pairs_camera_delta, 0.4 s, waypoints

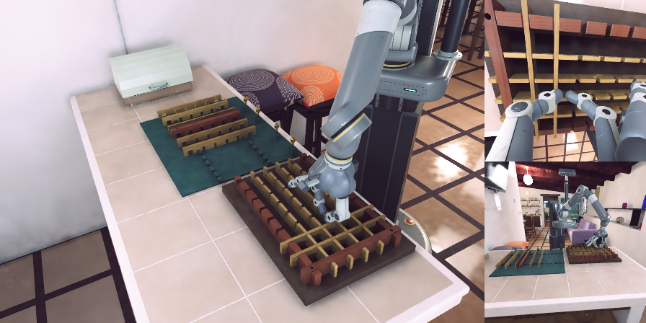R 215 129 1010, -1 74 67, -45 -61 66, 4, tips 0 -16 174, 30 118 163, 0 10 175, -30 119 162. Base. Camera 794, -6 -81 -58

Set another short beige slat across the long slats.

position x=-87 y=-79 z=+112 rotation rx=+1.1 ry=-0.1 rz=-0.1 grip=+10 thumb thumb_x=+0 thumb_y=-3 thumb_z=+2 index index_x=+0 index_y=+6 index_z=-5 middle middle_x=+0 middle_y=+7 middle_z=+3 ring ring_x=+0 ring_y=+6 ring_z=-5 | base forward=+0 left=+0 turn_left=+0.0
